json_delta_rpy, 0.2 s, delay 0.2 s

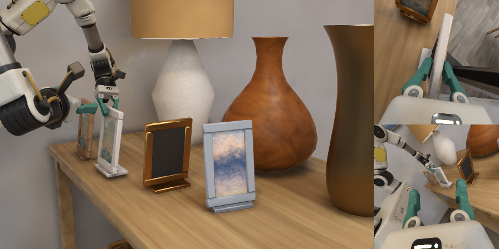R 350 -242 325, 28 96 -7, 88 -28 -37, 72. L 389 228 201, 14 -64 -75, -90 -40 17, 15. Camera 490 -1137 481, 11 97 -23, 99 -11 -1

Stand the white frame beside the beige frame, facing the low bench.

{"right": {"position": {"x": -0.3, "y": -0.4, "z": 0.0}}, "left": {"position": {"x": -0.1, "y": -0.5, "z": -0.3}, "rotation": {"roll": 0.0, "pitch": 0.0, "yaw": -0.2}, "grip": 0.77}}
